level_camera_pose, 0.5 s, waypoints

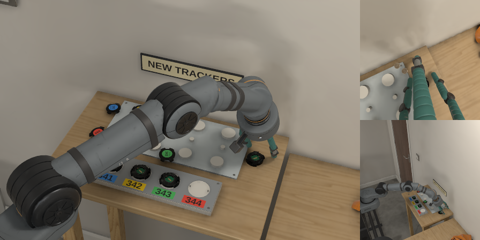R 242 1074 1050, 24 89 39, 97 -23 -7, 71. Base. Camera 1104, 1 69 73, 100 -1 0
R560768513524589539597477493071 B500500500

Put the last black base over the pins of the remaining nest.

R560768513524589539597477493024
